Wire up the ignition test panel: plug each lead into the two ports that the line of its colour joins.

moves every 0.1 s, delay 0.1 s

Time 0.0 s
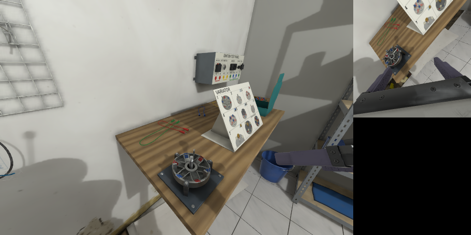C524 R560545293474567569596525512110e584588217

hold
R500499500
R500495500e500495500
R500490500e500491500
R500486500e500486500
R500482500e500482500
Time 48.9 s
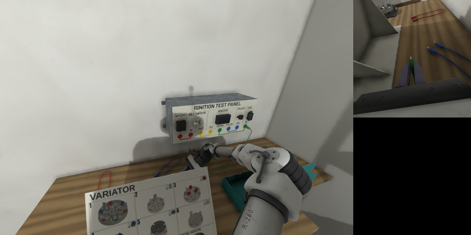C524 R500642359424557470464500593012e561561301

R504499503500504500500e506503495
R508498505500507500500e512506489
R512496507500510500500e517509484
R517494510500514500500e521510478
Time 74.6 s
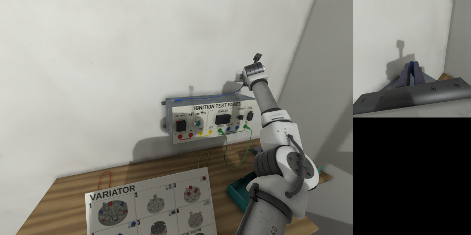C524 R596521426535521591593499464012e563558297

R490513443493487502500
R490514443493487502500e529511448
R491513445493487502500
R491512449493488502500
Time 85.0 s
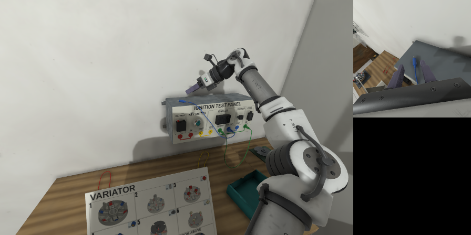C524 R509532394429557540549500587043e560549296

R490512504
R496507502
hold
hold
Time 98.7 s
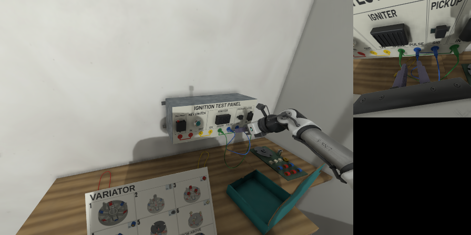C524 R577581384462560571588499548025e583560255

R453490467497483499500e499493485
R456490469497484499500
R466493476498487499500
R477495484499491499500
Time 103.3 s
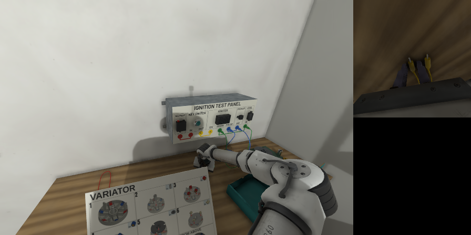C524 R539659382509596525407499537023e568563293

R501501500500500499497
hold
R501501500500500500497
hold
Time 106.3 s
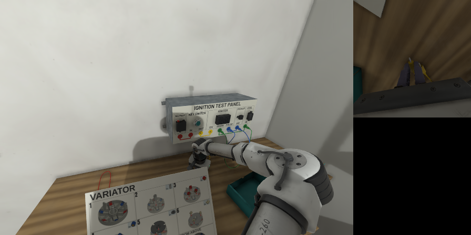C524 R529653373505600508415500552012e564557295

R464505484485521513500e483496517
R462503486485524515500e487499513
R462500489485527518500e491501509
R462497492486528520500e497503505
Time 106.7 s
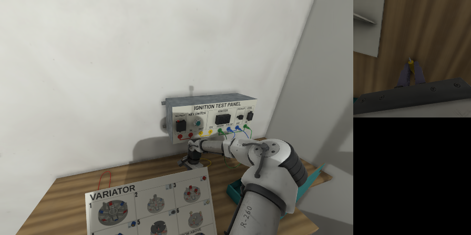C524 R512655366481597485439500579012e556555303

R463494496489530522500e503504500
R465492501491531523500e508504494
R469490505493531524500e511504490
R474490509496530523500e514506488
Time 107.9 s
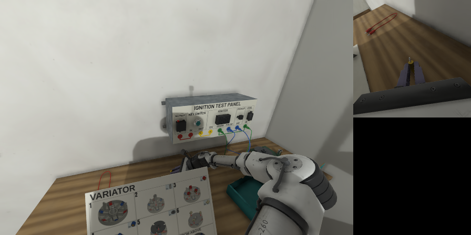C524 R489647373423561519524500597012e566560294

R500500500
hold
R500501500
R498505500
R495510501
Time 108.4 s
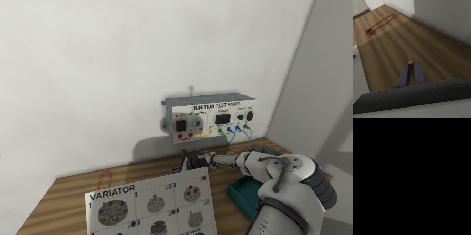C524 R490647374424562519525500597012e566560294

R491514502
R490516502501500500500
R490514502
R491510502
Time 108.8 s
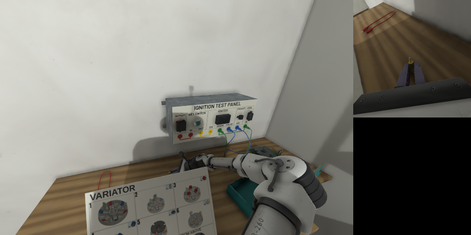C524 R487652374424562519525500597012e566564297

R490508503
R490508503
R492506502
R494505501500500500510
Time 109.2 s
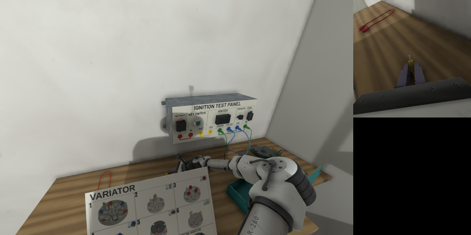C524 R483656375424562520525500597013e564567300

hold
hold
hold
hold
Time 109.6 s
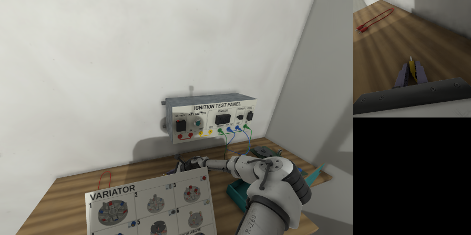C524 R481657375424562520525500597023e564568301

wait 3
R500501501
R501502502
R501503502
R502504502
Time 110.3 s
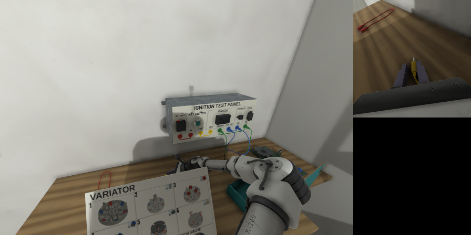C524 R481657376423561519524500597023e564568301

hold
R502504502500500499477
hold
hold
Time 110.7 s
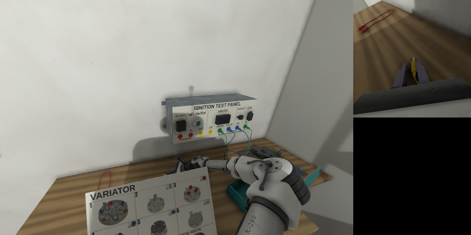C524 R481657376423561519524500597023e564569301

hold
hold
hold
hold
hold
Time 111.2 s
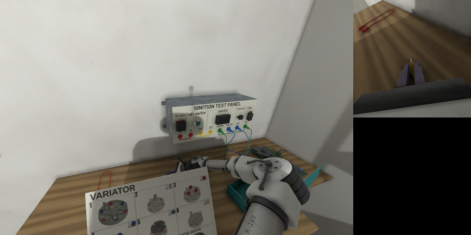C524 R482657376423561518524500597012e564569301

R502499501
R502492499
R502479494501498501500
R501468488501496503500e504481488
R502461485500493504500
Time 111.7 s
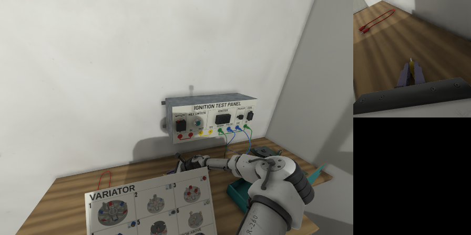C524 R482652374423561518522499597012e565563297

R501459482500490506500e509489483
R501458480500488507500e513499481
R501458479500487508500
R501458480500487507500
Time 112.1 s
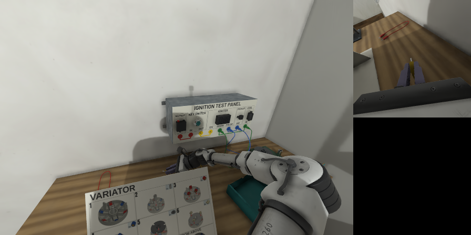C524 R483637367417555509511500599012e568560292

R501461482501488507500
R501470486501490505500
R500481490500493504500
R500491495
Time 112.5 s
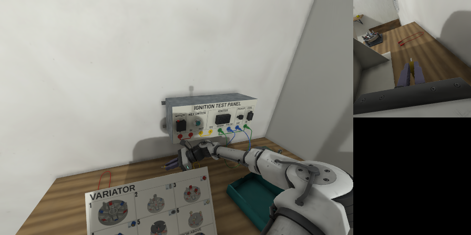C524 R483621360412548494493499600012e571559287

hold
hold
hold
hold
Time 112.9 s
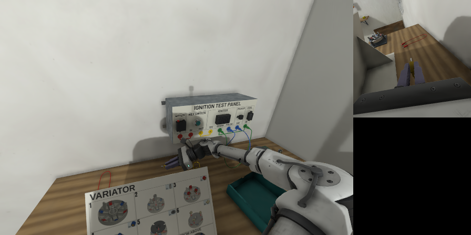C524 R483619359412546493491500600012e571559287

R500500500
R499497499e503504498
R497493497500500498500e505505495
R496490495500501496500e506505493
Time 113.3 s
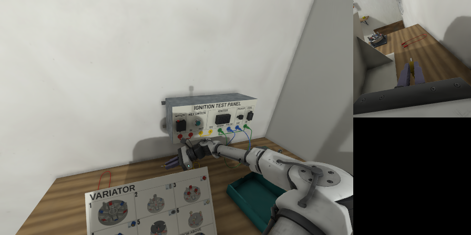C524 R483619359412546493492500600012e571559286

R495486493500502495500e508505489
R495481493501503495500e510507486
R497478494501505494500e510508485
R499477495500508493500e510509485
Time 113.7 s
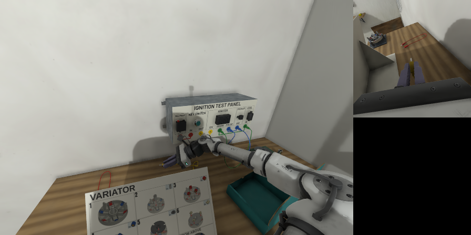C524 R481613356415552495494500600012e574562282

R500475497499511492500e510509484
R502474499499513492500e509508485
R504473501499515492500e507505486
R507472503499518493500e505501487
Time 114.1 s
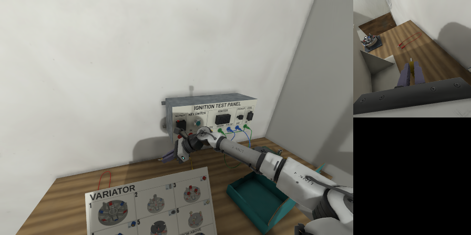C524 R482602355422562509511500599012e579565274

R508472504498519493500e504498489
R509472504498520493500e502496492
R509472505497519494500e500493495
R510473505497519495500e498491497
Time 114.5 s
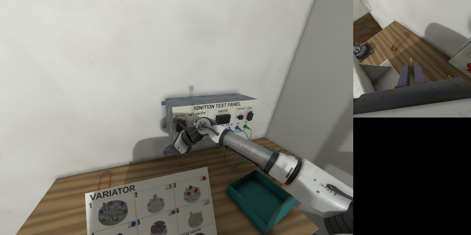C524 R484592356432569524533500594012e580564271

R510473504497518495500e498490498
R510475503498517496500e497490499
R508478503498514497500e497492501
R507483502498511498500e497493501
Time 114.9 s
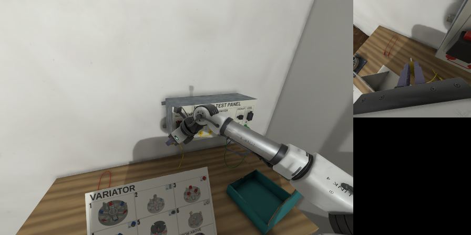C524 R489579358446575539558500581012e579560270

R505488501498507498500e497493501
R503494501499504499500e498496501
hold
hold
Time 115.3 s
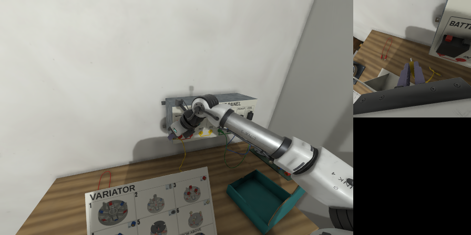C524 R491575359451576542565500576012e578558271

hold
hold
hold
R497495504502501502500
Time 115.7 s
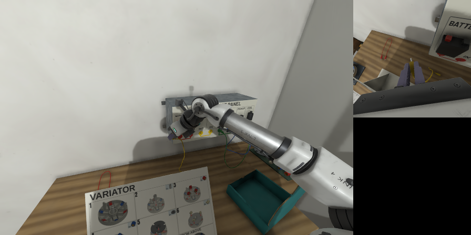C524 R491575359451576542565500576012e578558271

R493489509505502504500
R488480518509503507500
R484473524512504510500
R481467529514504512500
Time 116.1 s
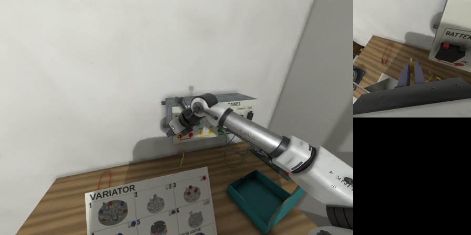C524 R487569364447569550568499574012e577558273

R480465531515505513500
R480464531515505513500
R480464530515505513500
R480463530516505514500
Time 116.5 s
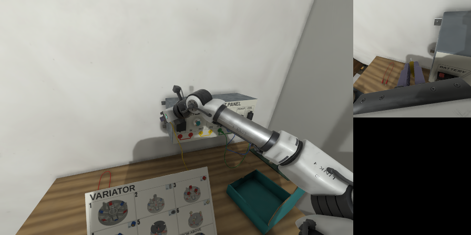C524 R479555376440547565573497569012e574557279

R481463530516506514500
R482464530515506513500e489499520
R483465529515506512500e488507526
R486469527514508511500e488509526
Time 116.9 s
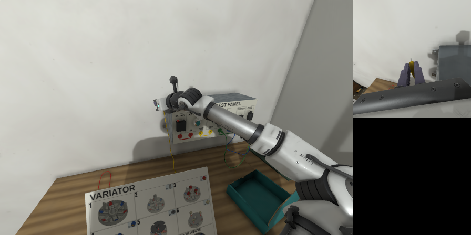C524 R472542386439524576577497563012e571555284

R490472523512510509500e487510526
R495476519509512507500
R499481517507514505500
R503486514505517503500
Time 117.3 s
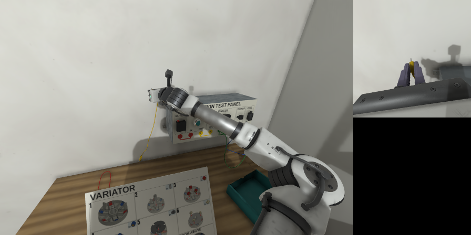C524 R467530397449502586586499551012e564561297

R505488511504519502500
R507490509502520502500
R509492508501520501500e482486512
R510493507501520500500e481481509
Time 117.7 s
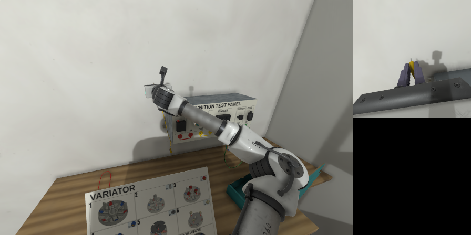C524 R469525402473497596596500527012e557559304

R510494506501521500500e479479509
R509494506500521500500
R509494506500521500500
R511494505500520500500
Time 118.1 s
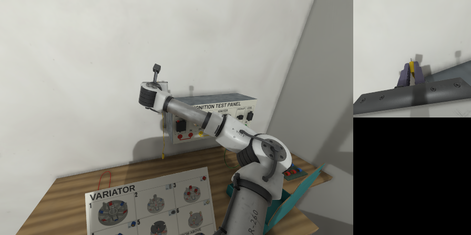C524 R473523405502497600600500498012e548551308

R512494505500520500500
R514494506499519500500
R517494506498517501500
R524494507496515502500
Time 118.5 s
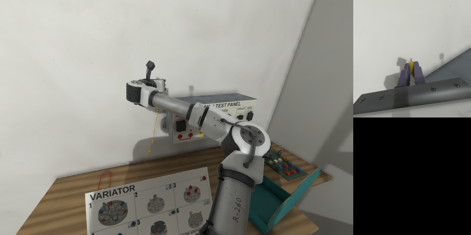C524 R477521407526497596596500474012e540546311

R531494509495513502500
R539493511494509503500
R547493513492506504500
R553494514492504504500
